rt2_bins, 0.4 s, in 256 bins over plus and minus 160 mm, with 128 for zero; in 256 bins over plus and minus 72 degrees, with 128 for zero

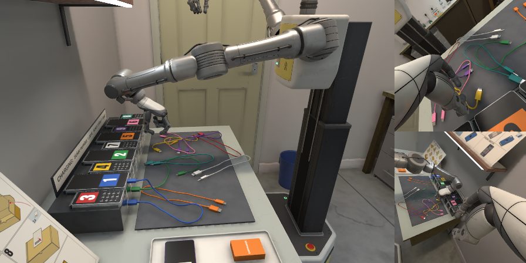R 478 -168 518, -12 12 -99, 72 69 0, 23, tips 15 31 134, 25 70 135, 6 71 135, -11 71 131. L 662 226 72, 0 1 -100, 100 -2 0, 8, tips 17 -33 121, 18 -68 123, 7 -47 79, -11 -43 70. Base. Camera 516 1117 487, -1 -91 -41, -100 1 0

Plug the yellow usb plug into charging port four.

0 128 128 128 128 128 128 198 128 128 128 128 128 128 128 128 128 128 128 128 135 132 121 128 128 185 225 128 128 128 128 128 128 128 128 128 128 128 128 128 128 128
